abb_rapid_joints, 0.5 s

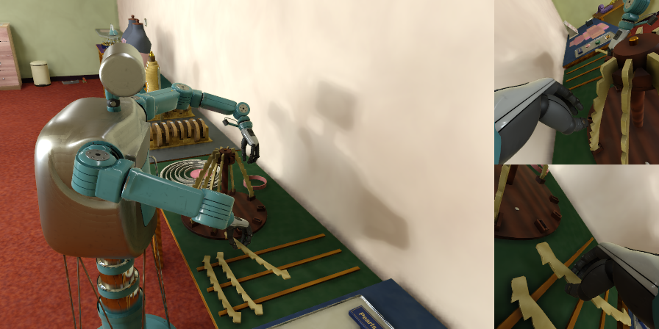R joints 80 8 -121 95 -156 57 -93, 440 28 83, 8 -9 -99, 85 52 2, 19, tips 15 29 124, 21 63 125, 4 64 125. L joints 92 66 -105 64 138 -63 -65, 497 427 240, -15 -14 -98, -63 78 -1, 17, tips 15 -31 125, 21 -63 125, 4 -63 126. Torso joints 340. Base. Camera 341 -1077 950, 9 89 -44, 100 -8 4
T_ROB_R: MoveAbsJ [80.3,8.4,-120.5,95.0,-156.3,57.2,-92.7], vmax, fine, tool0;
T_ROB_R: g_MoveTo 19.5;
T_ROB_R: Set_thumb [15.0,29.2,123.8];
T_ROB_R: Set_index [20.8,62.9,125.2];
T_ROB_R: Set_middle [3.7,64.4,125.0];
T_ROB_L: MoveAbsJ [92.3,65.7,-104.5,64.1,137.7,-63.4,-65.5], vmax, fine, tool0;
T_ROB_L: g_MoveTo 17.2;
T_ROB_L: Set_thumb [15.0,-30.5,124.8];
T_ROB_L: Set_index [21.1,-62.8,125.5];
T_ROB_L: Set_middle [4.1,-62.8,125.6];
Set_torso [339.8];
Set_base [0.0,0.0,0.0];

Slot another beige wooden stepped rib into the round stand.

T_ROB_R: MoveAbsJ [84.8,-0.8,-121.2,90.3,-150.7,54.4,-111.1], vmax, fine, tool0;
T_ROB_R: g_MoveTo 4.7;
T_ROB_R: Set_thumb [16.4,45.2,118.4];
T_ROB_R: Set_index [20.3,51.9,121.6];
T_ROB_R: Set_middle [4.0,59.2,123.0];
T_ROB_L: MoveAbsJ [108.5,57.7,-114.1,75.3,118.2,-59.8,-36.7], vmax, fine, tool0;
T_ROB_L: Set_thumb [15.2,-29.8,124.7];
T_ROB_L: Set_index [21.1,-63.2,125.5];
T_ROB_L: Set_middle [4.1,-62.9,125.6];
